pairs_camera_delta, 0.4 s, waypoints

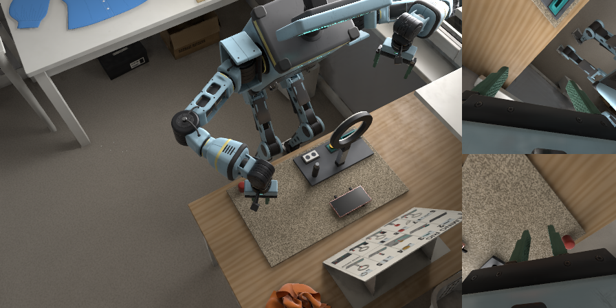R 107 168 1509, 5 51 86, -100 0 7, 34. L 603 -320 1577, 5 51 86, -85 -42 31, 110. Base. Camera 2267, -5 -51 -86

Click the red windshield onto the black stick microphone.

R: position x=+0 y=+0 z=+0 | base forward=+0 left=-30 turn_left=+0.0
